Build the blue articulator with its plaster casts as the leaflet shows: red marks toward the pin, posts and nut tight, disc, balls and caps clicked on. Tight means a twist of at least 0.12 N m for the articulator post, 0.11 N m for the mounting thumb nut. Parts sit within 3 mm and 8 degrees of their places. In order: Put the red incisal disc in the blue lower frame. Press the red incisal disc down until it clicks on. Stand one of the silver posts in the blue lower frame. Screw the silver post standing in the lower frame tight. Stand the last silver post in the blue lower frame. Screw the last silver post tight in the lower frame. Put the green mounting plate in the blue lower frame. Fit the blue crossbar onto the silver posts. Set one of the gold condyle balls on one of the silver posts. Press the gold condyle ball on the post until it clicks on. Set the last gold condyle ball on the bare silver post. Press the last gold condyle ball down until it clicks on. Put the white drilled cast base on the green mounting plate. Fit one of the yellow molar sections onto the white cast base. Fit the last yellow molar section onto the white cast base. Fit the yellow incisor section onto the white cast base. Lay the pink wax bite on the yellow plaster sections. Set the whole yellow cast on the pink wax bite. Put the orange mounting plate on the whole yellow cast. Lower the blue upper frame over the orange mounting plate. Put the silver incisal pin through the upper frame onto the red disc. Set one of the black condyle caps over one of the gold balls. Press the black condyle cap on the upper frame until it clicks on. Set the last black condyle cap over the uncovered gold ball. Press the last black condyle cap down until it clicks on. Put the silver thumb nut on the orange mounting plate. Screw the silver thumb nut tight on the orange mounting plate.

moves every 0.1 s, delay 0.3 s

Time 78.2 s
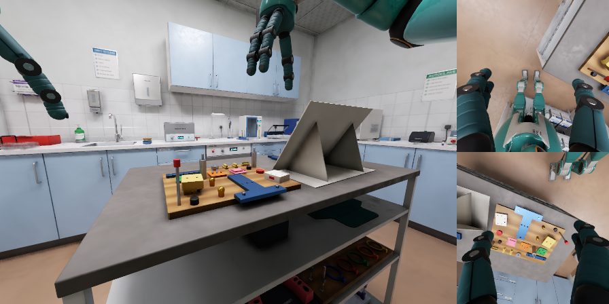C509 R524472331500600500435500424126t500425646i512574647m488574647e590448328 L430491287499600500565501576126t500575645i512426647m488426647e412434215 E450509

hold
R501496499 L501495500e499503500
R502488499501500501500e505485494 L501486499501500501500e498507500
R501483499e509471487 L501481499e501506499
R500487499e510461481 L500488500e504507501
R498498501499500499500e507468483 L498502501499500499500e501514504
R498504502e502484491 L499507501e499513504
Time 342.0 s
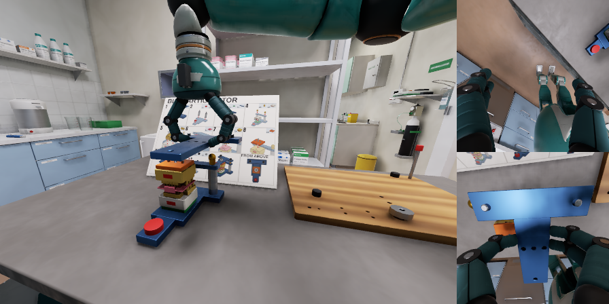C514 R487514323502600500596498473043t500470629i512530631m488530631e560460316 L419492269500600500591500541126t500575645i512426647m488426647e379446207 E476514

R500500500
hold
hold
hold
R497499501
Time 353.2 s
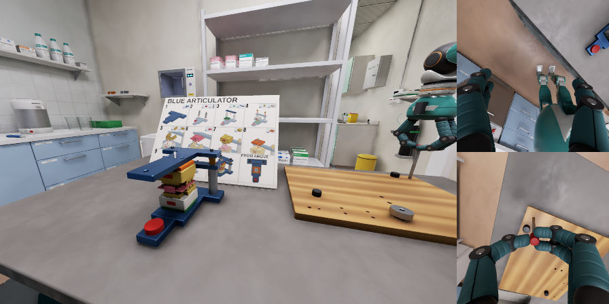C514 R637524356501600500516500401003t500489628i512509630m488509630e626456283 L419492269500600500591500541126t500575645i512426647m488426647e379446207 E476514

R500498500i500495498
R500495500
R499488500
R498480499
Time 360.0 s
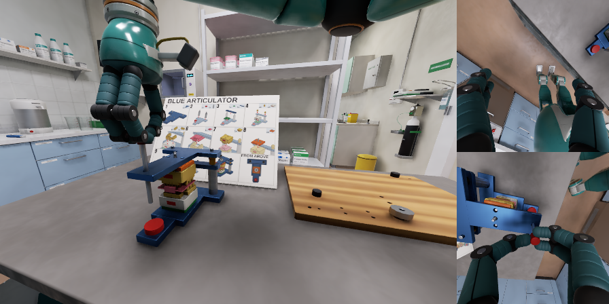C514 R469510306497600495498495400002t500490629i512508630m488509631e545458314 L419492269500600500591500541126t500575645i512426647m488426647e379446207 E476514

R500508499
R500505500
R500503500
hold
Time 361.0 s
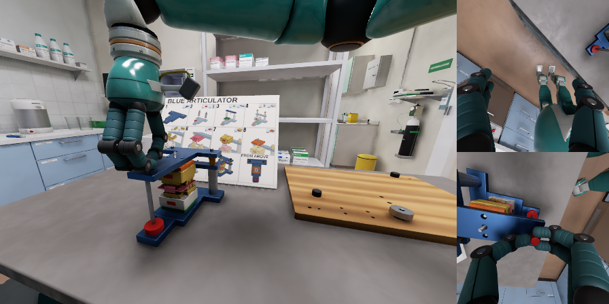C514 R469519305497600496499496400002t500489629i512508630m488509631e545463315 L419492269500600500591500541126t500575645i512426647m488426647e379446207 E476514

R501496501t500496500i500505500m500504500
R501490500t500488501i500513500m500513500
R505486501500499500500t500491500i500511500m500510500e504489499
R521487507t500494500i500507500
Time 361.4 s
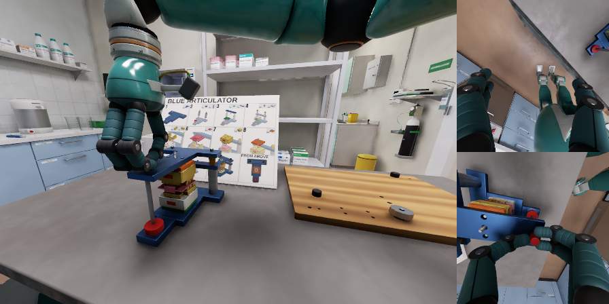C514 R469518306497600496498496400007t500487629i512510630m488511631e545463315 L419492269500600500591500541126t500575645i512426647m488426647e379446207 E476514

R538491513501500499500
R547500516501501499500
R550505517m500500499
R550507516
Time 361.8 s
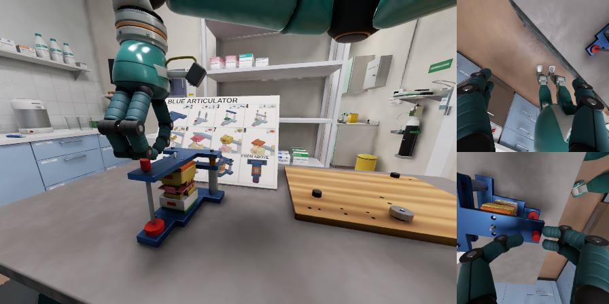C514 R473513307497600496499496400027t500477629i512522630m488522631e550460315 L419492269500600500591500541126t500575645i512426647m488426647e379446207 E476514

R549507516500501499500
R550508517501501499500
R550508517501501499500
R550508516
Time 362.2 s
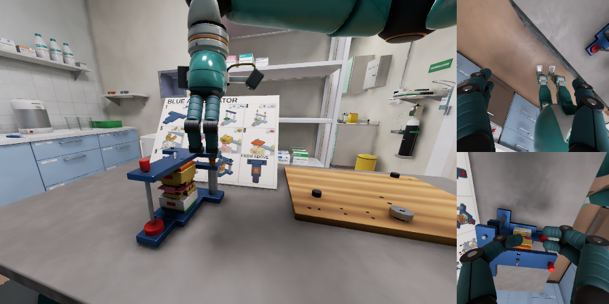C514 R495515314498600497498497400028t500477630i512522630m488522630e571460315 L419492269500600500591500541126t500575645i512426647m488426647e379446207 E476514

R549508516501501499500
R549508517
R550507517e537493478
R550507517501501499500e533491477
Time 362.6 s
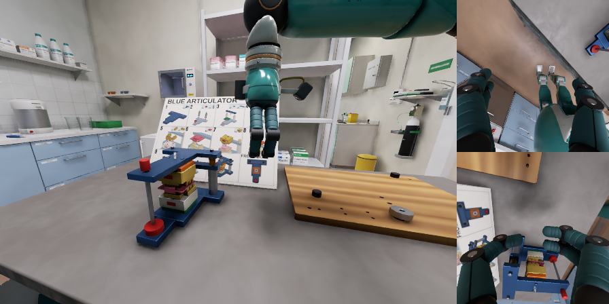C514 R517518322499600498496498400028t500477630i512522630m488522630e592461310 L419492269500600500591500541126t500575645i512426647m488426647e379446207 E476514

R549508517
R549507517501501500500
R550508517
R550508517500501499500
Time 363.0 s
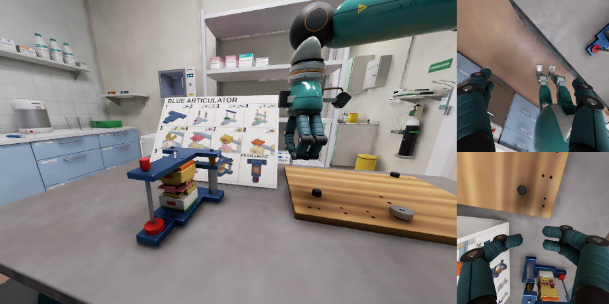C514 R540521329500600499495499400028t500477630i512522630m488522630e609458300 L419492269500600500591500541126t500575645i512426647m488426647e379446207 E476514

R550508517
R550508518501501500500
R550508518501501500500
R550507517
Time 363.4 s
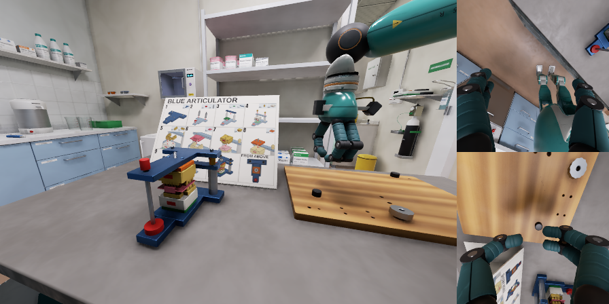C514 R562525337500600500494500400028t500477630i512522630m488522630e619456290 L419492269500600500591500541126t500575645i512426647m488426647e379446207 E476514

R549507517500501499500
R549508517
R550508517
R551508517501501500500
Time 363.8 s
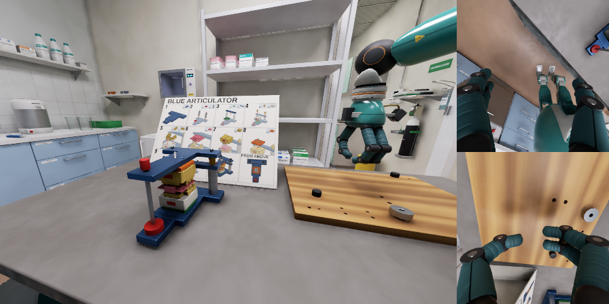C514 R584528345500600500493500400028t500477630i512522630m488522630e625454284 L419492269500600500591500541126t500575645i512426647m488426647e379446207 E476514

R550508518
R550508518501501499500
R548508517e494508511
R538510513e493509510
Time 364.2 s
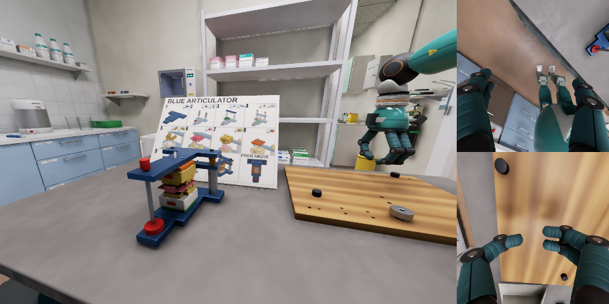C514 R607532352500600500491500400028t500477630i512522630m488522630e626455282 L419492269500600500591500541126t500575645i512426647m488426647e379446207 E476514

R525512509
R513513504
R504511501
R501506501
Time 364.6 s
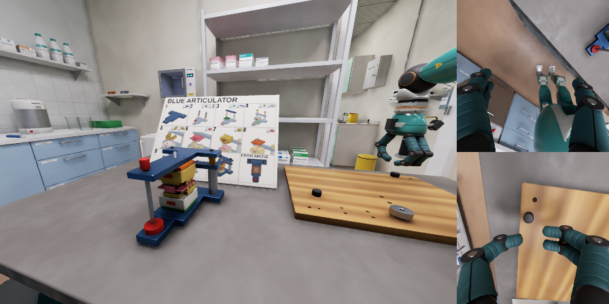C514 R627536359500600500490500400028t500477630i512522630m488522630e623459287 L419492269500600500591500541126t500575645i512426647m488426647e379446207 E476514

R500502500
hold
R500500500
hold
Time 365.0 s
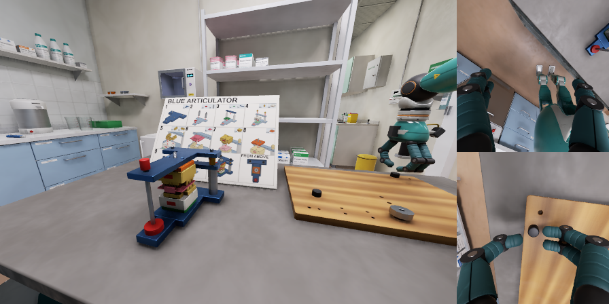C514 R630540360500600500491500400028t500477630i512522630m488522630e623462288 L419492269500600500591500541126t500575645i512426647m488426647e379446207 E476514

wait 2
R500506500t500501500i500499500
R500512501t500503498i500498499m500498499
R500512501t500501500i500499500m500499500
R500509500t500503499i500498499m500498500
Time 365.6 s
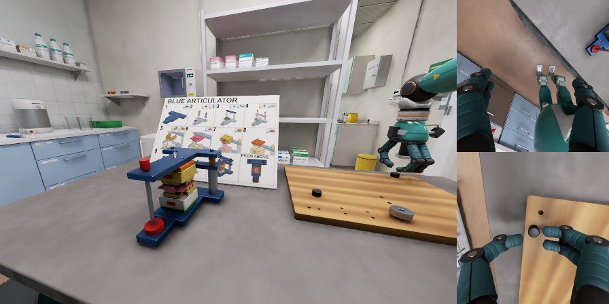C514 R630540360501600500490500400028t500477630i512522630m488522630e623462288 L419492269500600500591500541126t500575645i512426647m488426647e379446207 E476514

R500505499t500505498i500496499m500496499
R500503500t500500501i500499501m500499501
Rt500500501i500499500m500499500
Rt500498502i500501501m500501501
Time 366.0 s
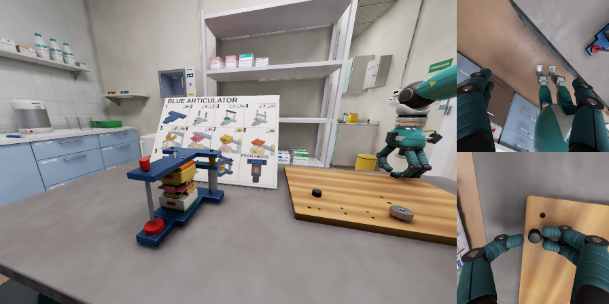C514 R630545361501600500490500400025t500479629i512520630m488521630e622464289 L419492269500600500591500541126t500575645i512426647m488426647e379446207 E476514

hold
Rt500499500
Rt500504500i500496500m500496500
Rt500505500i500495500m500495500
Rt500505500i500495500m500495500
Rt500504500i500495500m500495500
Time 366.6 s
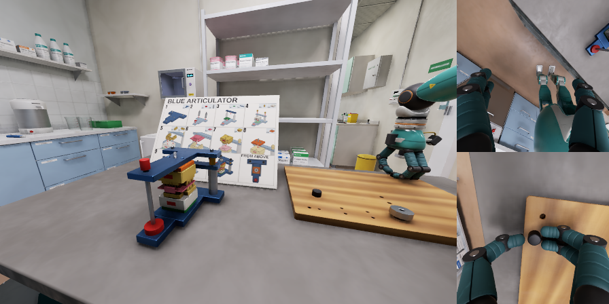C514 R630546361501600500490500400023t500479630i512519631m488520630e622465290 L419492269500600500591500541126t500575645i512426647m488426647e379446207 E476514

Rt500500499i500495500m500495500
Rt500499499i500500499m500499499
Rt500501498i500499499m500499499
Rt500504497i500498498m500498498
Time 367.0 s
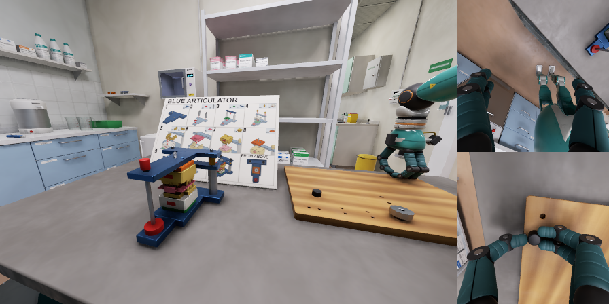C514 R630546361501600500490500400013t500484630i512514631m488515631e622465290 L419492269500600500591500541126t500575645i512426647m488426647e379446207 E476514

Rt500505498
Ri500496498m500496498
hold
Rt500504499
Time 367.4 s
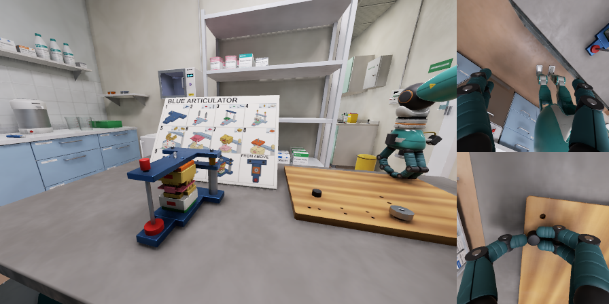C514 R630546361501600500490500400012t500484628i512513630m488514630e622465290 L419492269500600500591500541126t500575645i512426647m488426647e379446207 E476514

hold
R500499500
R500496500
R500492500
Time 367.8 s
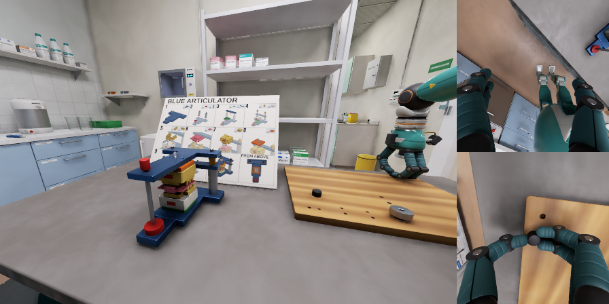C514 R630546361501600500490500400011t500485629i512513630m488514630e622465290 L419492269500600500591500541126t500575645i512426647m488426647e379446207 E476514

R499484499
R496475499
R488464499
R479457498
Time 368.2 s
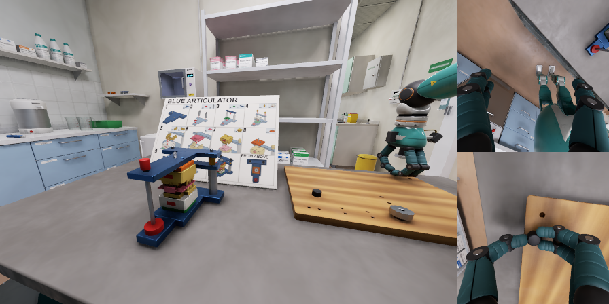C514 R630543361501600500490500400011t500485629i512513630m488514630e622464289 L419492269500600500591500541126t500575645i512426647m488426647e379446207 E476514

R467461496500501500500
R457471495499502500500
R451482495499502500500
R447490495499502501500
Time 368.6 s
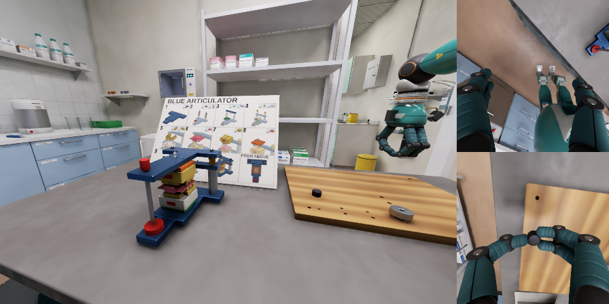C514 R623527360501600501490501401011t500485629i512513630m488514630e624457286 L419492269500600500591500541126t500575645i512426647m488426647e379446207 E476514

R446494494499502501500
R446495494500502501500
R446495494500502501500
R446495494e486501516
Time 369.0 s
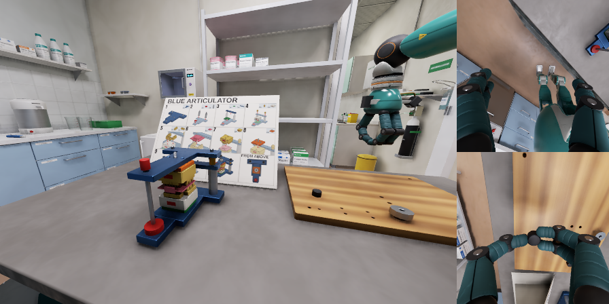C514 R601520357501600500487500401011t500485629i512513630m488514630e623454286 L419492269500600500591500541126t500575645i512426647m488426647e379446207 E476514

R446495494499501500500
R446495494499502500500
R446495494
R446495495500502501500
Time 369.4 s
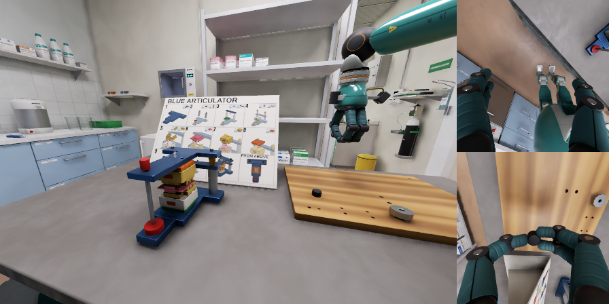C514 R577517355500600500484500401011t500485629i512513630m488514630e619455291 L419492269500600500591500541126t500575645i512426647m488426647e379446207 E476514

R446495494500502501500
R447495494500502500500
R447495494e466500520
R446495495500501500500
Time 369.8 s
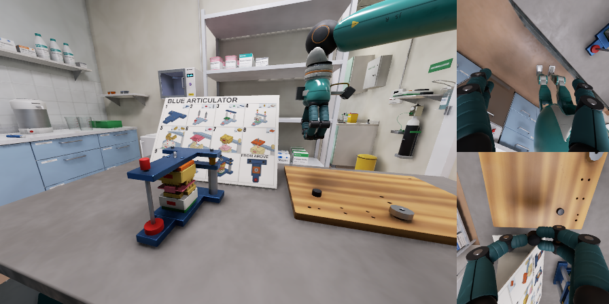C514 R553515352500600500481500402011t500485629i512513630m488514630e609457300 L419492269499600500591500541126t500575645i512426647m488426647e379446207 E476514

R446495495501502501500
R447495494501502500500
R447494494501502500500t500503499m500495497
R446495494
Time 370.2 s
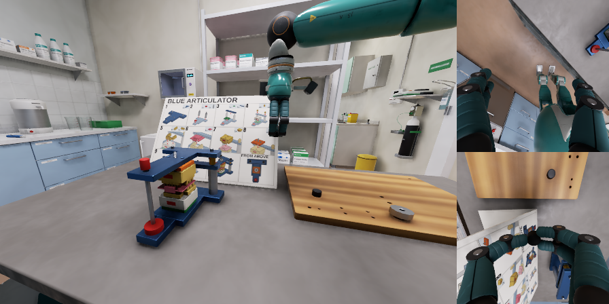C514 R529513350500600500479500402011t500485629i512513630m488514630e594458309 L419492269499600500591500541126t500575645i512426647m488426647e379446207 E476514

R446496495500501500500
R446495495501502500500
R446495494
R447495494501502500500
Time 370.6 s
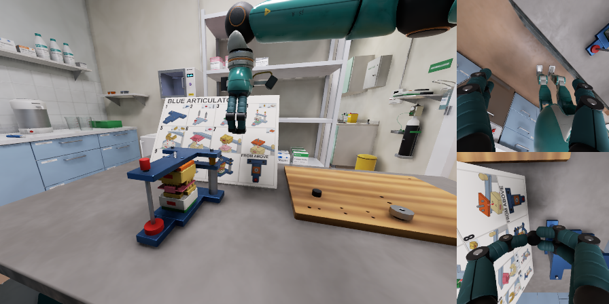C514 R505510347501600501477501403011t500485629i512513630m488514630e575458315 L419492269499600500591501541126t500575645i512426647m488426647e379446207 E476514

R447496495
R449499495501502501500
R462510496
R478518498
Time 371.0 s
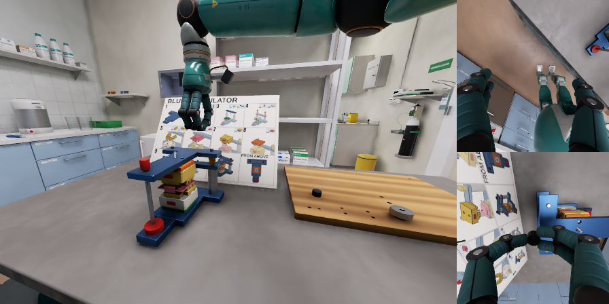C514 R481508344501600502473502404011t500485629i512513630m488514630e552458315 L419492269499600500591501541126t500575645i512426647m488426647e379446207 E476514

R491517500
R498512500
R500507500
R500503500
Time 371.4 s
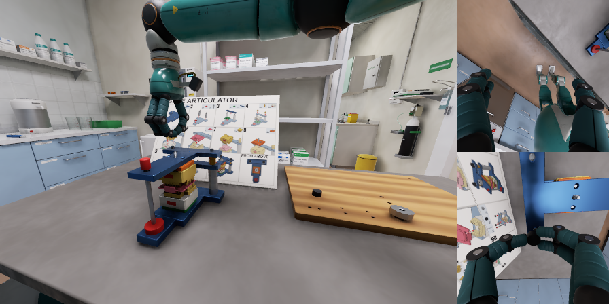C514 R467513343501600502472503404011t500485629i512513630m488514630e535460312 L419492269500600500591500541126t500575645i512426647m488426647e379446207 E476514

hold
hold
hold
hold
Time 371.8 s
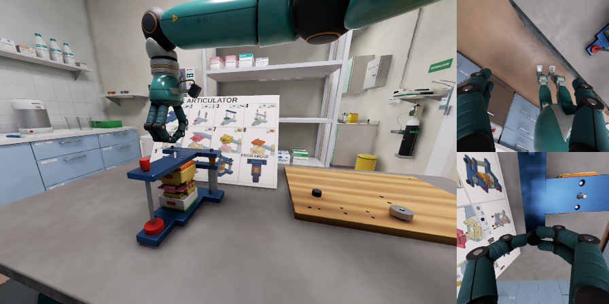C514 R466516343500600503472503404011t500485629i512513630m488514630e534462312 L419492269500600500591500541126t500575645i512426647m488426647e379446207 E476514

hold
R500501500499500500500
R500503499497500500500
R500505498495499501500
R500504498
R501503499
R501503500
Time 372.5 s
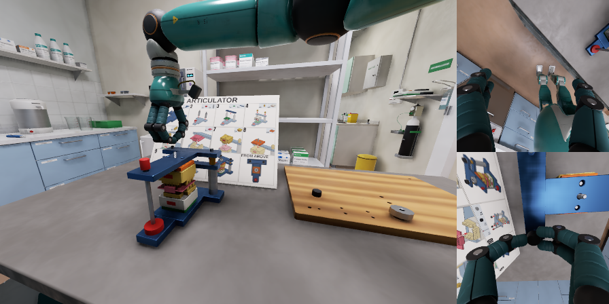C514 R466516343500600501472501404011t500485629i512513630m488514630e534462312 L419492269500600500591500541126t500575645i512426647m488426647e379446207 E476514

R500504501
R500504500
R500504500
R500503501
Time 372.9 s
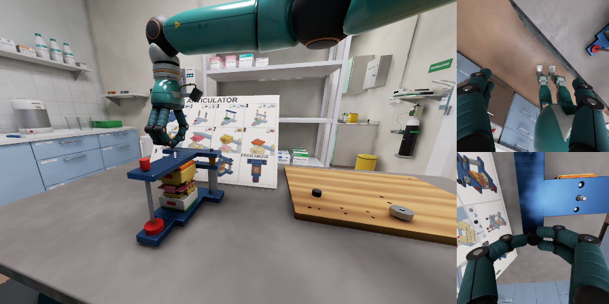C514 R466518342499600498473498404011t500485629i512513630m488514630e534464312 L419492269500600500591500541126t500575645i512426647m488426647e379446207 E476514

R500502501
hold
hold
hold
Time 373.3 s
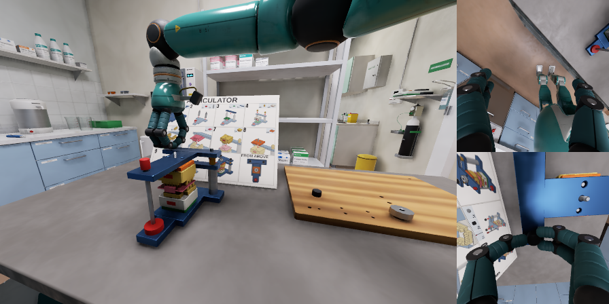C514 R466519342500600498473498404011t500485629i512513630m488514630e534464312 L419492269500600500591500541126t500575645i512426647m488426647e379446207 E476514

R500501500500501500500t500502500i500498499m500497499
Rt500500501i500499500m500500501
Rt500498500i500502500m500502500
R500500500t500497500i500503500m500503500
R500497500t500496500i500504500m500504500
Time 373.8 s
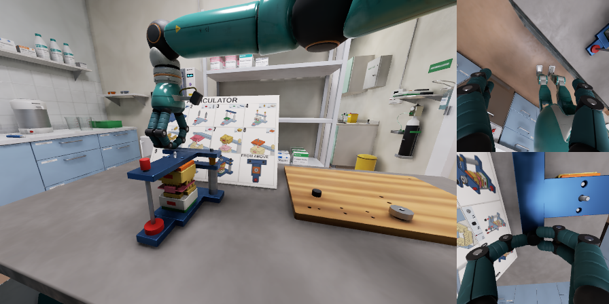C514 R466519342499600498472498404012t500484629i512513630m488514630e535464312 L419492269500600500591500541126t500575645i512426647m488426647e379446207 E476514

R500493500t500497500i500504500
R499490496i500503500m500503500
R497490492501499499500i500502500
R497494489502499499500
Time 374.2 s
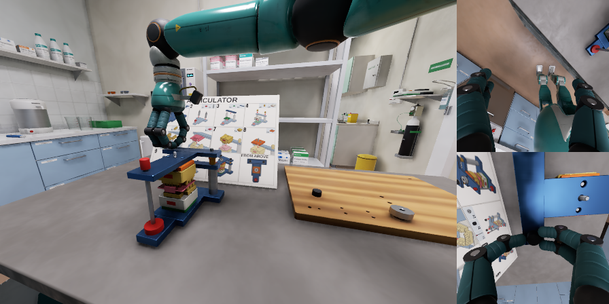C514 R466518342499600498472498404019t500481629i512516630m488517630e535464312 L419492269500600500591500541126t500575645i512426647m488426647e379446207 E476514

R497499488502500499500i500501500
R498502492
R499503496
R500505499
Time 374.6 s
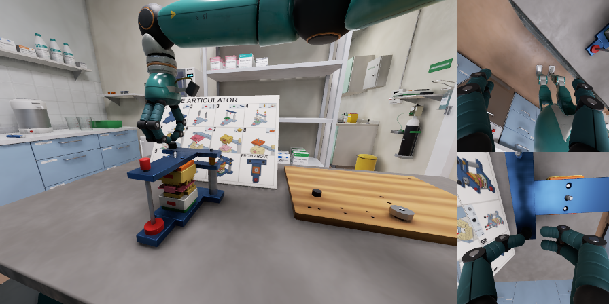C514 R465515338500600500473500404022t500480629i512519630m488519630e535462312 L419492269500600500591500541126t500575645i512426647m488426647e379446207 E476514

R500506500
R500507500
R499508499500500500500
R499508499t500499502
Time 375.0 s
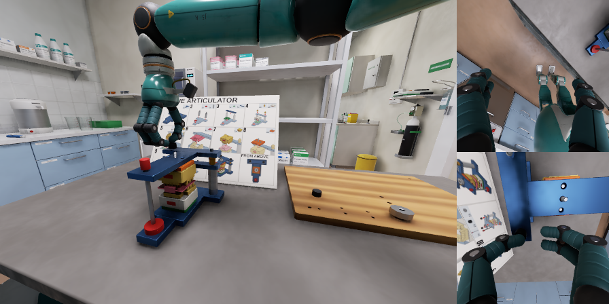C514 R465516337501600501473501404022t500480629i512519630m488519630e535462312 L419492269500600500591500541126t500575645i512426647m488426647e379446207 E476514

R499508499t500498503
R500508499t500498504
hold
Rt500497505
hold
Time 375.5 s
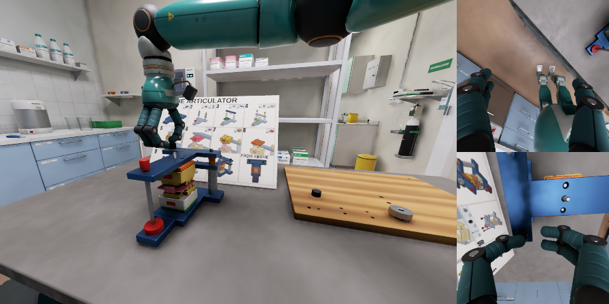C514 R465517337500600502472502404021t500481627i512519630m488519630e535463312 L419492269500600500591500541126t500575645i512426647m488426647e379446207 E476514

R500507498t500494506i500503500m500503500
R501499498t500493506
R505491499t500492506m500502500
R522485500
R539483498499501501500t500498500
R549493497499502500500t500503497
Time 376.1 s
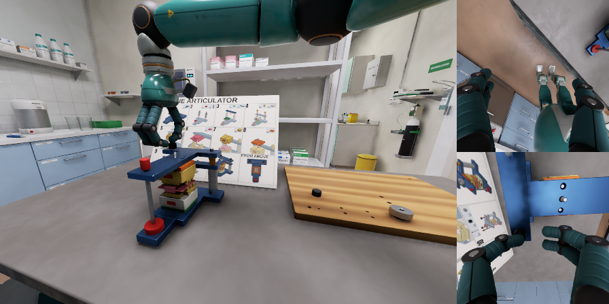C514 R465516337501600501473502404027t500478630i512521630m488522630e535462312 L419492269500600500591500541126t500575645i512426647m488426647e379446207 E476514

R552504497
R551509497499501500500
R551510497499502500500
R553510497e551499494
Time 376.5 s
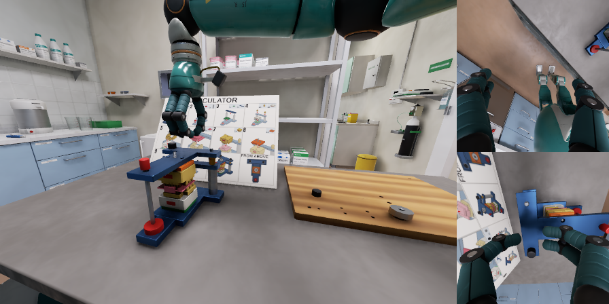C514 R483511336500600501471501404030t500475631i512522630m488522630e551459315 L419491269500600500591500541126t500575645i512426647m488426647e379446207 E476514

R553509497499501500500
R552509497499501500500
R551510497499502499500
R552509497
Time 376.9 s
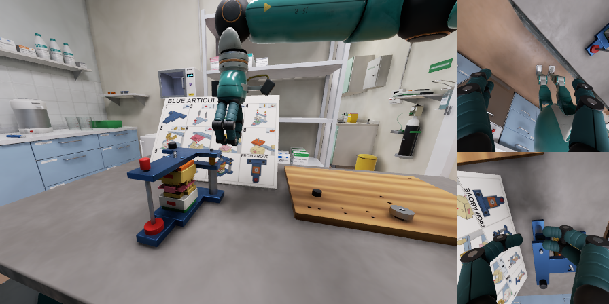C514 R506515335500600501469501405028t500476630i512522630m488522630e575460315 L419491269500600500591500541126t500575645i512426647m488426647e379446207 E476514

R552509497500501500500
R551511498500502500500
R550515498
R544525498499501499500
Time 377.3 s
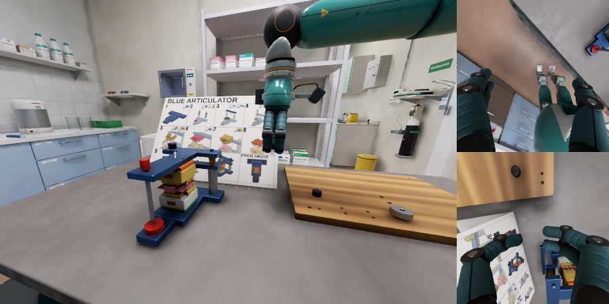C514 R529519334500600501467501406028t500476630i512522630m488522630e597460308 L419492269500600500591500541126t500575645i512426647m488426647e379446207 E476514

R535533498
R521534499500501500500
R510529499
R503520499
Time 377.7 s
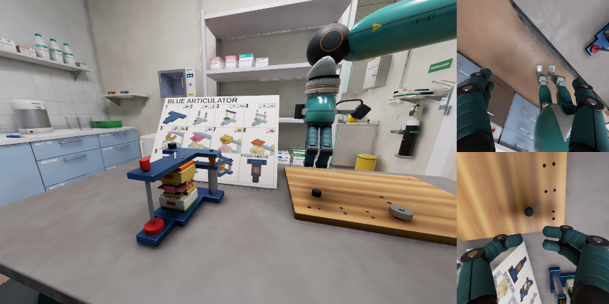C514 R550528333501600500465500406028t500476630i512522630m488522630e613458297 L419492269500600500591500541126t500575645i512426647m488426647e379446207 E476514

R500512500
R500506501
R500503500
R500502500
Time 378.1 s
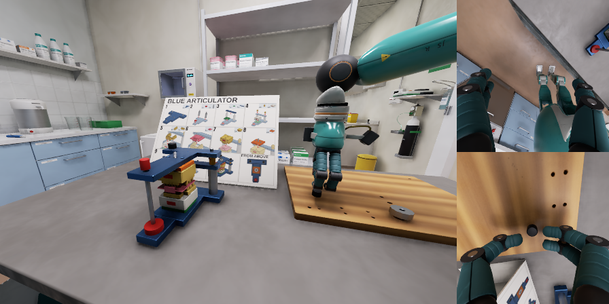C514 R554539332501600500465500406028t500476630i512522630m488522630e616461295 L419492269500600500591500541126t500575645i512426647m488426647e379446207 E476514

hold
hold
hold
hold
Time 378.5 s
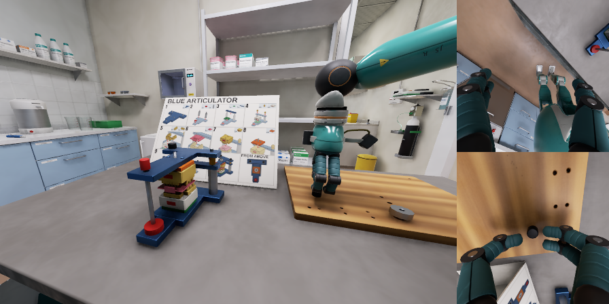C514 R554541333501600500465501407028t500476630i512522630m488522630e616462295 L419492269500600500591500541126t500575645i512426647m488426647e379446207 E476514

R500506501t500501499m500499500e498499502
R499512502t500503498i500498499m500498499
R499511502t500501499i500499500m500499500
R500508501t500502500i500498500m500498500
R501505500t500501501i500499501m500499501
R500503500t500501500i500499500m500499500
